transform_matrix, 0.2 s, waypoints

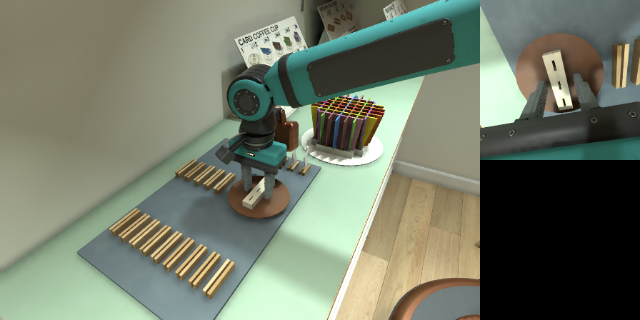R 651 -44 42, 0 0 -100, 97 -24 0, 42. Camera 502 420 462, 31 -76 -57, -94 -34 -5
matrix: 0.238 0.971 -0.002 0.651 0.971 -0.238 0.002 -0.044 0.001 -0.002 -1.000 0.042; gripper: 0.042

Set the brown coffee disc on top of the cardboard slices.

matrix: 0.238 0.971 -0.001 0.650 0.971 -0.238 0.001 -0.044 0.001 -0.001 -1.000 0.037
